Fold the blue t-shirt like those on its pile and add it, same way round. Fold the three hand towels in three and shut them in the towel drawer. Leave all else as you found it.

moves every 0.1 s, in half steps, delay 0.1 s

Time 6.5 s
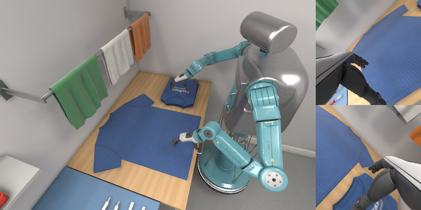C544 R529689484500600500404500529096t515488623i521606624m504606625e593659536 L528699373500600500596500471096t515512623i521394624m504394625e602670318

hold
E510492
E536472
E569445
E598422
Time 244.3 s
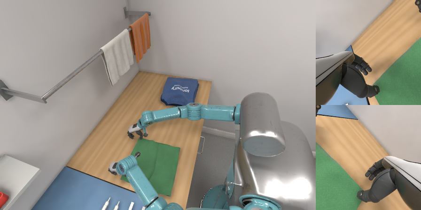C544 R451728409504600499403504522043t516518624i521576625m504576625e545680419 L435728349504600499594496467043t515482624i521425625m504424625e503689287

R500520500 L500520500
R500518500 L500518500
R500514500 L500516500
R500512500 L500512500
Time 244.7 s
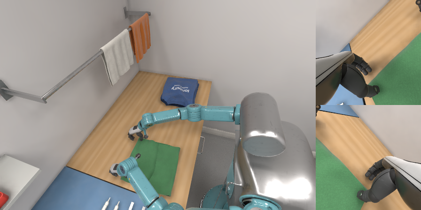C544 R452732409504600499403504522043t516518624i521576625m504576625e545682419 L435732349504600498594495467043t515482624i521425625m504424625e504691287

R500510500 L500510500
R500508500 L499508498
hold
hold
R502504499499500498500t500504500i500496500m500495500 L502504499t500496500i500505500m500505500
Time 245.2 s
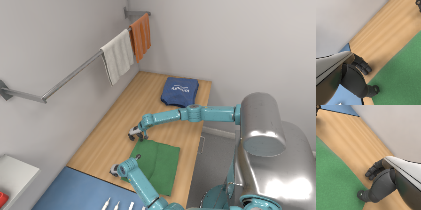C544 R452733409504600499403504522043t516518624i521576625m504576625e545682418 L435733349504600499594496467043t515482624i521425625m504424625e504691288

R504504499 L504504499
R506504500499500498500t500504500m500495500 L505504496499500498500i500505500m500505500
R506504500t500504500i500496500m500495500 L505504496t500496500i500505500m500505500
R506504500501500497500t500504500i500496500m500495500 L506504498499500498500i500505500m500505500
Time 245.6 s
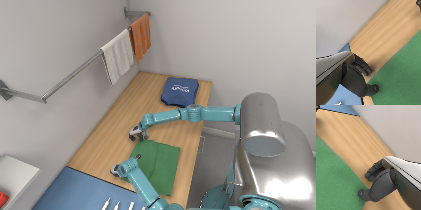C544 R453733409505600498403505522034t515522624i521572625m504571625e545683419 L435732349505600498594495467034t515478624i521430625m504429625e504692287

R506504500501500496500t500504500m500495500 L506504498499500498500t500497500i500505500m500505500
R506504500t500504500i500496500m500495500 L505504496499500498500t500497500i500505500m500505500
R506504500499500498500t500503500i500496500m500495500 L505504496499500498500t500498501i500505500m500505500
R506504500499500498500t500504500m500495500 L505504496499500496500t500498501i500505500m500505500
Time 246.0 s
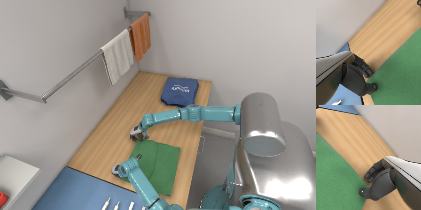C544 R454733408507600499403507522024t515527624i521568625m504564625e546683420 L437733348506600498594493467023t515473624i521436625m504436625e504692286

R506502500t500503500i500496500m500495500 L508502497t500498501i500505500m500505500
R506502500499500496500t500503500i500496500m500495500 L508502497t500496500i500505500m500505500
R506502500t500503500i500496500m500495500 L506504498499500498500t500496500i500506500m500505500
R506502498t500503500i500496500m500495500 L506504498t500495500i500506500m500505500
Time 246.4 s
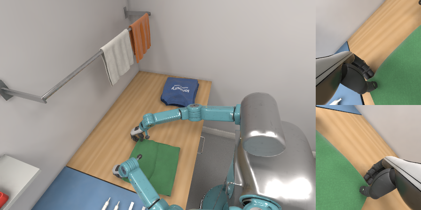C544 R455732408508600498403508521015t515531624i521564625m504559625e546683420 L438732348507600498594492467015t515471624i521441626m504440626e504692286

R506502500499500498500t500503500i500496500m500495499 L506502498499500496500t500495500i500507500m500506500
R506500500t499503500i500496500m500494499 L507502495t500495500i500507499m500506500
R506500500501500497500t499504500i500495500m500494499 Lt500495500i500509498m500506500
Rt499505500i500495500m500494500 L504504499t500494500m500507499
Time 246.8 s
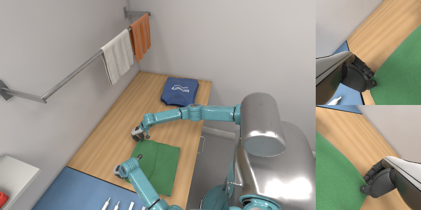C544 R456732408509600498403510521010t516533624i521560625m504555626e546683421 L439732348509600497594490467006t515467625i522446627m504446626e504692285

Rt500506500i500494500m500494500 Lt500491498i499508498m500504498
R500502500t500502500i500493500m500493499 Lt502476491i497518493m500510495
Rt500502499i500492499m500496498 Lt504462482i496526487m501514492
Ri500491498 Lt505459478i495529484m501516491
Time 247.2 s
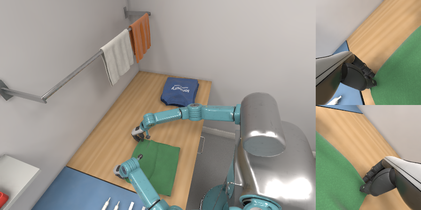C544 R457732408510600498403510521006t516532626i521555627m504551628e547683421 L439732348509600497594490467001t515465625i523449626m503449626e504692285

Rt500514497i500492497m501493497
Rt502528490i499484493m501488494
Rt504540481i497477487m502484491
Rt505542478i495476486m502483490 Lt505459479
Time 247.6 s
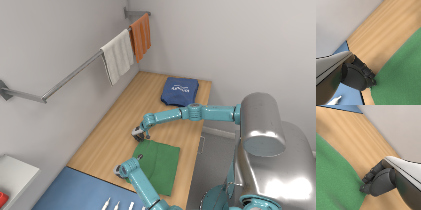C544 R457732408510599498403510521000t516534625i525549625m502550627e547683421 L439732348509600497594490467000t515464625i522450626m505450626e504692285

Ri493480489
Rt505540479i495478487 L499504498
R500498500499500503500i496477487 L501500497499500503500
R502490499499500504500t505540479 L503492497499500504500
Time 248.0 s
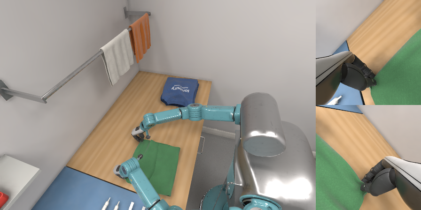C544 R457732408510600498403510521000t515536625i522549625m504550627e547683422 L439732348509600497594490467000t516464625i522450626m505450626e504692285

R504484501503500508500 L506486498502500506500m500515491
R506478500503500509500 L506478498503500509500
R506476500501500510500 L506476498504500511500
R504474499502500512500e513494525 L506476498504500511500
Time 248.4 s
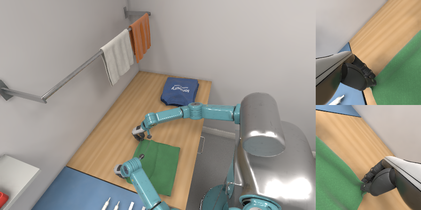C544 R458728408504600499402504522000t515536625i522549625m504550627e549684426 L440728347503600499594496466000t515464625i522450626m504450626e504694281

R506474498502500512500 L505476496503500509500
R508476497501500510500 L506476498503500509500
R506480500501500508500 L506480498503500508500
R503484501502500506500 L504484499502500506500
